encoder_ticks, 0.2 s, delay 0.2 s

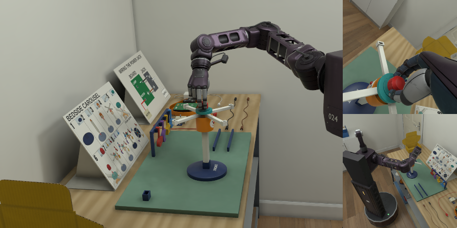R joints 58 110 -55 110 130 -66 -53, 323 -395 264, 0 0 -100, 65 76 0, 22, tips 13 22 104, 20 56 105, 6 57 105, -9 34 53, -18 33 48. Torso joints 629. Base. Camera 1028 799 730, -41 -85 -34, -88 46 -7
2704,3300,1417,3298,3525,1302,1446,22,13,22,104,20,56,105,6,57,105,-9,34,53,-18,33,48,629,0,0,2048

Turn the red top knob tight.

2524,3479,1469,3500,3263,1642,2096,7,14,37,100,19,49,104,5,48,102,-9,34,50,-18,33,45,629,0,0,2048
